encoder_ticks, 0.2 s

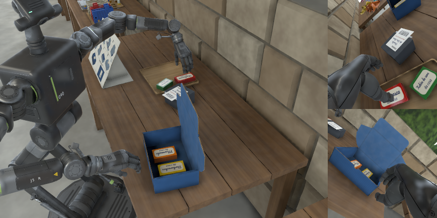R joints 72 79 -91 126 60 -14 16, 419 -198 152, 30 30 -91, 64 64 42, 31, tips 15 24 124, 21 70 125, 4 69 126, -12 70 121, -27 72 110. L joints 48 87 -56 68 127 -67 -76, 387 584 124, -2 1 -100, -70 72 2, 83, tips 15 2 125, 21 -95 125, 5 -96 126, -13 -96 122, -28 -96 106. Torso joints 294. Base. Camera 810 -832 973, -28 74 -61, 95 31 -6
2871,2948,1010,3481,2726,1887,2233,31,15,24,124,21,70,125,4,69,126,-12,70,121,-27,72,110,2596,3033,1406,2822,3496,1284,1187,83,15,2,125,21,-95,125,5,-96,126,-13,-96,122,-28,-96,106,294,0,0,2048

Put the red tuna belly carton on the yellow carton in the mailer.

2868,2947,1010,3479,2723,1889,2234,31,15,24,124,21,70,125,4,69,126,-12,70,121,-27,72,110,2649,2956,1378,2608,3500,1180,1040,83,15,3,124,21,-95,125,5,-96,126,-13,-96,122,-27,-97,106,295,0,0,2048
